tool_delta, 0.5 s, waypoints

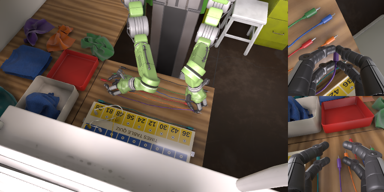R -156 847 531, -78 55 30, 41 8 91, 26, tips 18 -21 147, 18 21 147, -18 21 146, -18 -21 147. L 280 860 410, 27 94 -19, 59 -32 -74, 0, tips 18 5 146, 18 -7 147, -18 -9 147, -18 9 147. Base. Camera 942, 2 88 48, 100 -2 0

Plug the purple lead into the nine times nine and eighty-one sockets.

R476503499504510487499t500500500i500499500m500501500r500500500 L502503498506488482500t500496498i500504498m500506498r500494498 B500500500
